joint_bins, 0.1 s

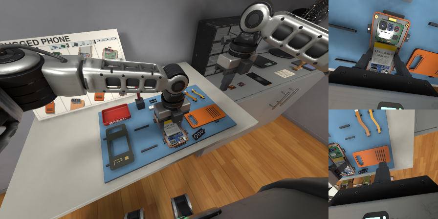R joints 78 67 -64 108 90 -106 30, 408 -328 140, 0 0 -100, 16 -99 0, 0. L joints 92 -7 -103 84 94 -78 -82, 366 -113 29, 0 0 -100, 15 -99 0, 63. Torso joints 387. Base. Head -15 47. Camera 117 -20 409, 65 -17 -74, -26 -97 0

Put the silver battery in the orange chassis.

128 128 128 128 128 128 128 0 129 128 130 128 129 126 128 146 128 128 128 128 128 128
